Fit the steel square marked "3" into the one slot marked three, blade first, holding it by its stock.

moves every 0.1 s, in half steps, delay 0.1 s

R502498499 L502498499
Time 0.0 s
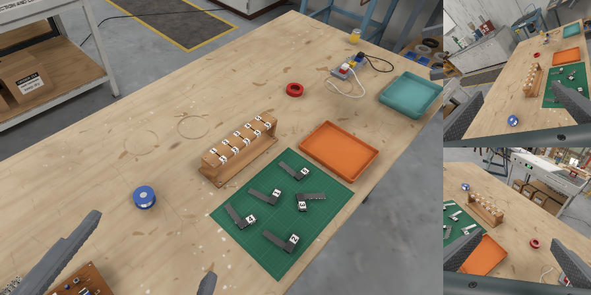C551 R618597399415547525520483597128e735620354 L482581278521534592587536467128e504628184

L509506508497502503500
L523518520493506504500
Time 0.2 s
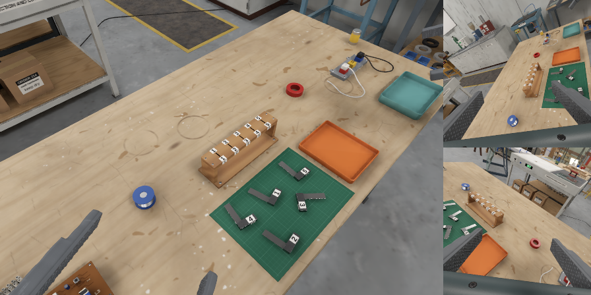C551 R618597399415547525520483597128e735620354 L482581278521534592587536467128e504628184

L539532538488512508500
L553546552484516509500
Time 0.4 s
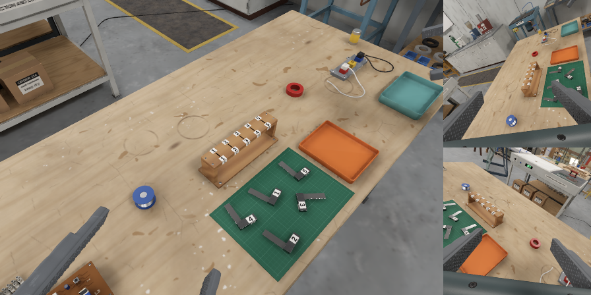C551 R618597399415547525520483597128e735620354 L484583280522537590586536464128e503628184

L565556565481522512500
L573568574477526513500e477488541
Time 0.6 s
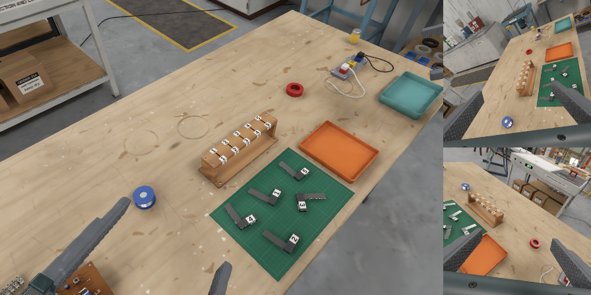C551 R618597399415547525520483597128e735620354 L488587284525541587583537459128e502628185

R503498497 L580574582475528514500e475488554
L584578583473530515491e474488568
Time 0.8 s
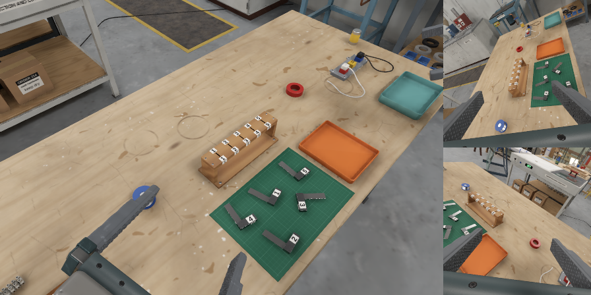C551 R618597399415547526520483597128e735620354 L494593291530548582578537450128e501627188

L587580584473530515500e476492579
L587580584475532514492e481496591
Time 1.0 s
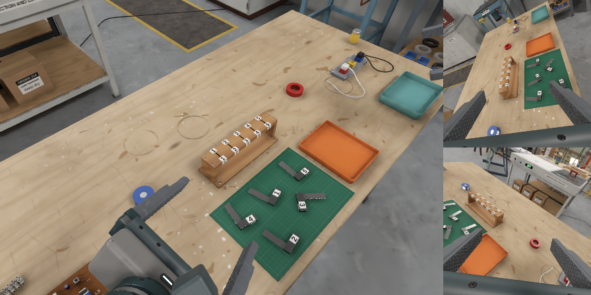C551 R618597399415547525520483597128e735620354 L499598296533554578574536443119e499626193

L585582582474532512500e488500601
R502498499 L585582582475532511492e494502612
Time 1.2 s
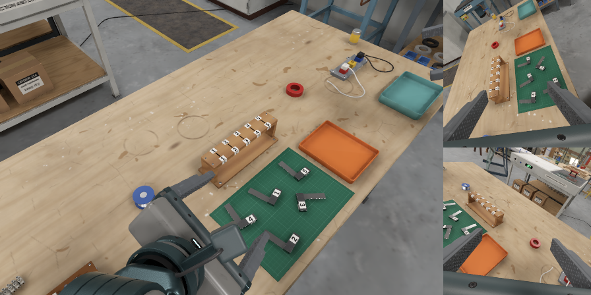C551 R618597399415547525520483597128e735620354 L508606305539562568565534432111e497625200

L584584581475534511500e502506618
L584584581475534511492e499494608
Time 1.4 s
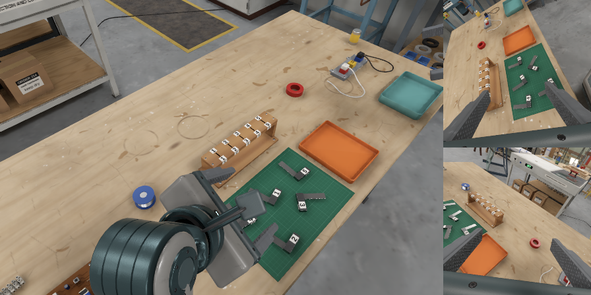C551 R618597399415547526520483597128e735620354 L514613312543568559558530424103e496625208

L583586576477534510500e498486603
L580588573477534510492
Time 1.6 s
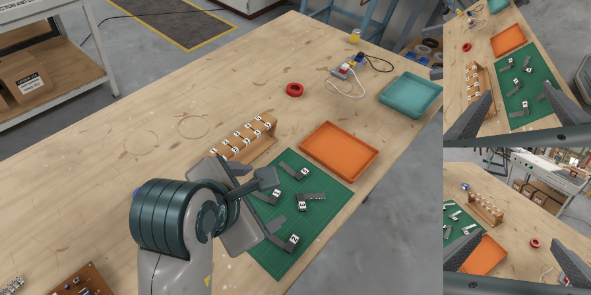C551 R618598399415547526520483597128e735620354 L519619317545572552551527418095e496625218

L580592570478534509500e509488604
L579594569477536507492e516486606
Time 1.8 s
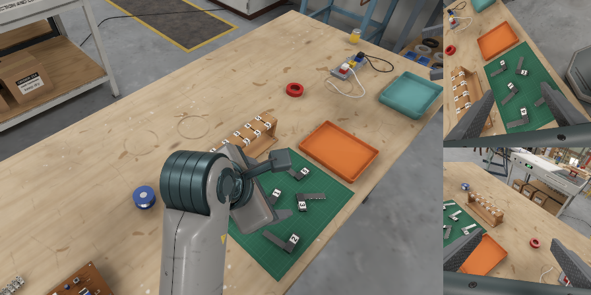C551 R618598399415547526520483597128e735620354 L528628325549578540540521411087e496624226

L578596565477536507500
L576600559477536504497
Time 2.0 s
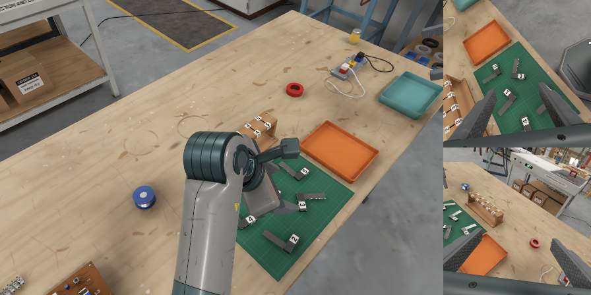C551 R618598399415547526520483597128e735620354 L533634329550580532532517407079e497623234

L569602551480534504500e536496599
L564600542481530503500e533492586
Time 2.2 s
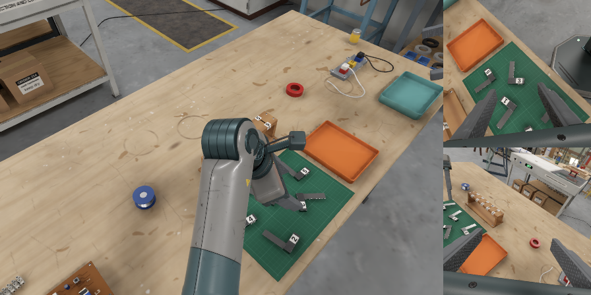C551 R618598399415547526520483597128e735620354 L540644336553583519520509402076e500623243

L552590532484524503500
L541580520489518502500
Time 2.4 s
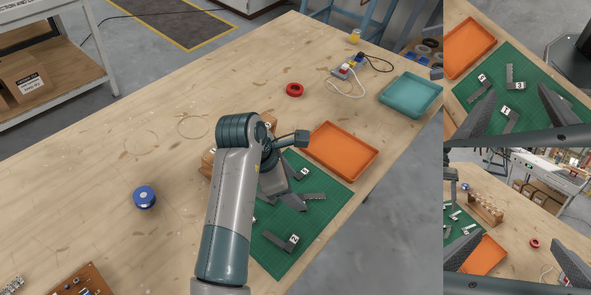C551 R618598399415547525520483597128e735620354 L546652340553584509511504401076e503622251

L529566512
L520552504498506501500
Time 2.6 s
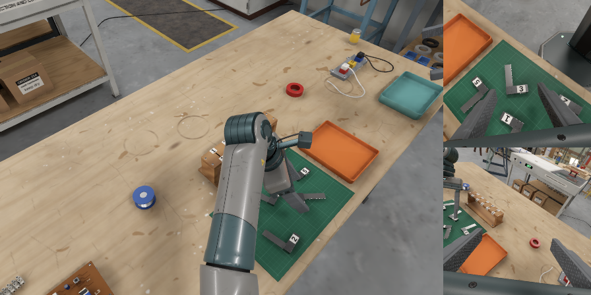C551 R618598399415547525520483597128e735620354 L549659341553585503506500400076e505622256

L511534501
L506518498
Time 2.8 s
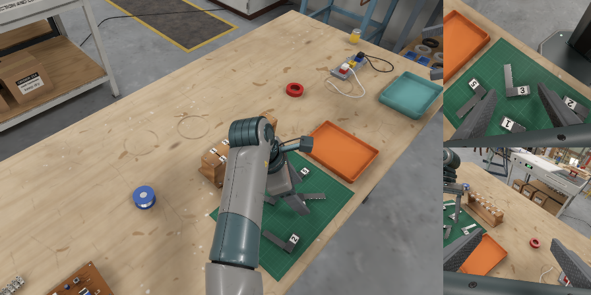C551 R618598399415547525520483597128e735620354 L550663342553585502504500400076e507624257

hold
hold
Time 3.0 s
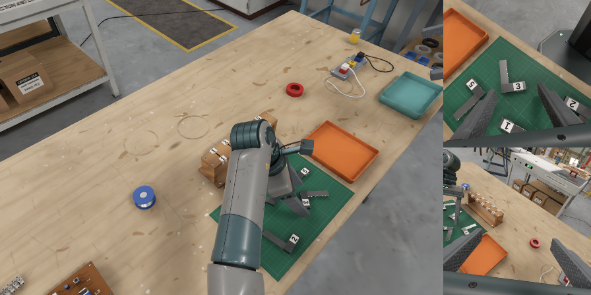C551 R618598399415547525520483597128e735620354 L551665342553585502504500400076e508624257

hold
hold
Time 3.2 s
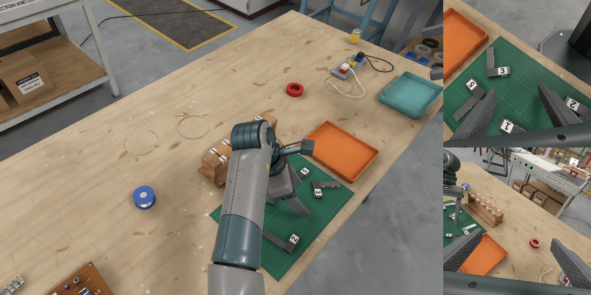C551 R618598399415547525520483597128e735620354 L551665342553585502504500400076e508624257

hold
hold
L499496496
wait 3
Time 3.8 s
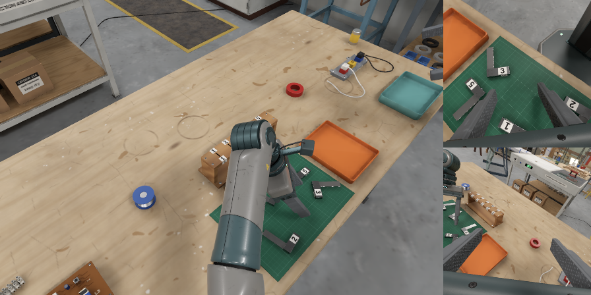C551 R618598399415547525520483597128e735620354 L551665342553585502504500400076e508624257

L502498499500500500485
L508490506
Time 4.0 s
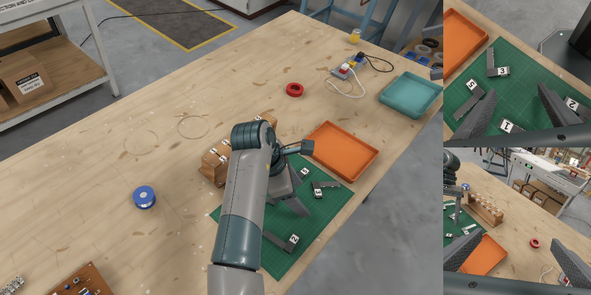C551 R618598399415547525520483597128e735620354 L551665342553585502504500400075e508624257

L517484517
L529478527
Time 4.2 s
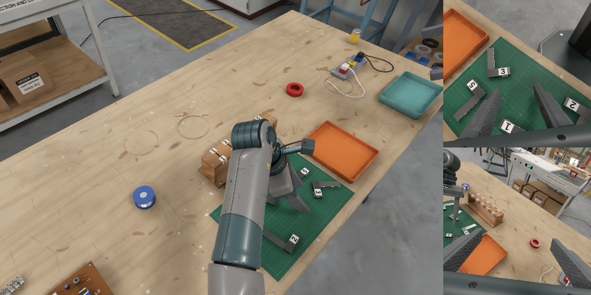C551 R618598399415547525520483597128e735620354 L551664342553585502504500400061e508624257

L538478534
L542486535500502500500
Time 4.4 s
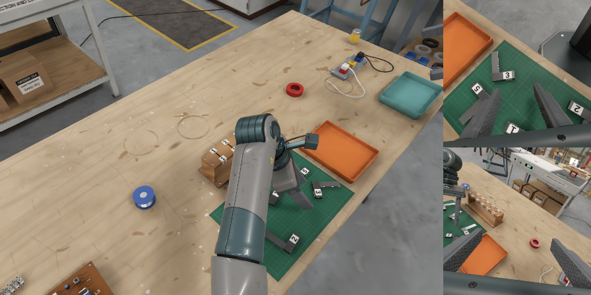C551 R618598399415547525520483597128e735620354 L554663345553585502504500400061e509624260

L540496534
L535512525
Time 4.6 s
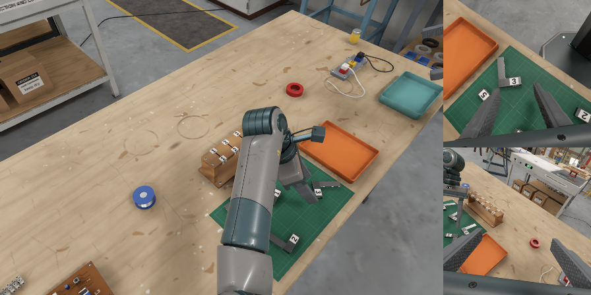C551 R618598399415547525520483597128e735620354 L557661348553585502503500400061e511623263

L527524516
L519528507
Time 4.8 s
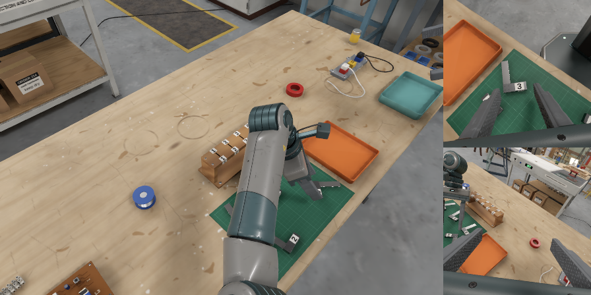C551 R618598399415547525520483597128e735620354 L560663351553585501503500400061e513623267

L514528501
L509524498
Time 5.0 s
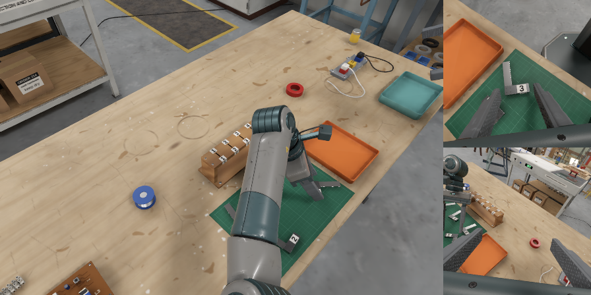C551 R618598399415547525520483597128e735620354 L562665351553585501503500400061e514624267

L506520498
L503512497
